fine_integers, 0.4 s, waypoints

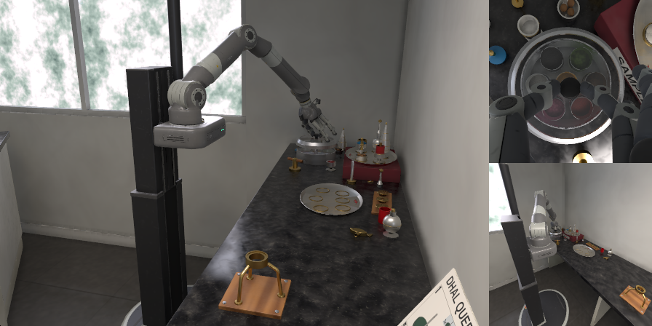R 474 645 147, 28 36 -89, 84 -54 5, 25, tips 0 -26 175, 30 94 176, 0 22 178, -30 94 176. Base. Camera 764 -1422 604, -30 91 -29, 95 31 -1
47380,64517,14678,-25265,-14081,-6329,2459,0,-2556,17549,3034,9423,17613,0,2233,17765,-3034,9432,17587,0,0,0

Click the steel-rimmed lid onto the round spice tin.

47374,64561,13248,-25290,-14075,-6342,1009,0,-1282,17077,3034,9431,17606,0,323,16992,-3034,9440,17580,13,1,2
